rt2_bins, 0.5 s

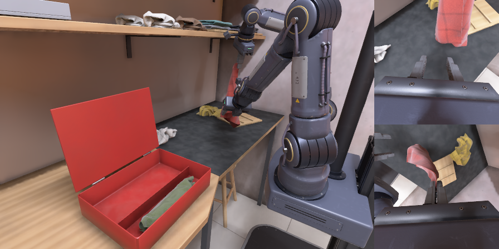R 428 -157 359, 22 -28 -93, 71 -61 35, 2. L 406 -40 153, 53 -53 -66, -78 -62 -13, 43. Base. Camera 57 845 471, 51 -77 -38, -83 -56 2

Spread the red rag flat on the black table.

0 129 128 128 123 126 71 251 114 116 139 101 122 168 154 128 128 128
